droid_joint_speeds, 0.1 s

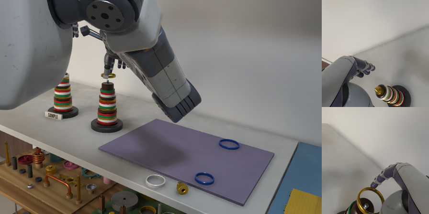R joints 42 20 -44 99 15 -73 54, 639 -47 209, 21 24 -95, 98 -4 20, 76, tips 15 12 109, 22 76 126, 4 131 118, -15 128 112, -33 115 95. L joints 83 31 -72 94 53 -86 58, 640 109 338, 0 0 -100, -100 0 0, 96, tips 15 12 123, 21 -106 124, 4 -106 125, -13 -107 122, -28 -104 102. Torso joints 801. Base. Camera -427 -375 468, 94 11 -32, 14 -99 7

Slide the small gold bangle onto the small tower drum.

[-0.14, -0.02, -0.07, -0.09, -0.16, 0.16, 0.03, 0.36, 0.000, 0.000, 0.000, 0.000, 0.000, 0.000, 0.000, 0.000, 0.000, 0.000, 0.000, 0.000, 0.000, 0.000, 0.000, 0.00, 0.00, 0.00, 0.00, 0.00, 0.00, 0.00, 0.00, 0.000, 0.000, 0.000, 0.000, 0.000, 0.000, 0.000, 0.000, 0.000, 0.000, 0.000, 0.000, 0.000, 0.000, 0.000, 0.000, 0.000, 0.000, 0.00]
